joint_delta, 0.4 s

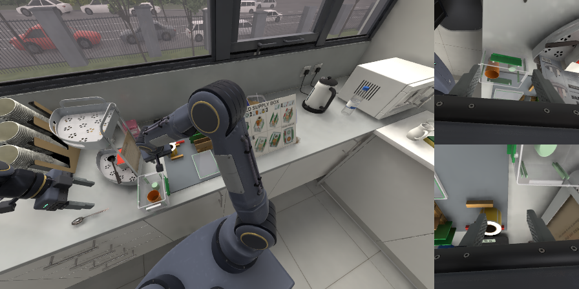R joints -34 37 -13 99 -34 39 55, 522 -65 132, 35 -5 -93, 14 99 0, 62. L joints -4 23 -11 92 9 70 -106, 464 203 195, -5 -42 -91, 99 -12 0, 80. Torso joints 585. Base. Head -35 49. Camera 37 -45 696, 54 -38 -75, -58 -81 0

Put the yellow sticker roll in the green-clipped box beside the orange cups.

R611531518394528513384500 L500500500500500500500500 B500500500
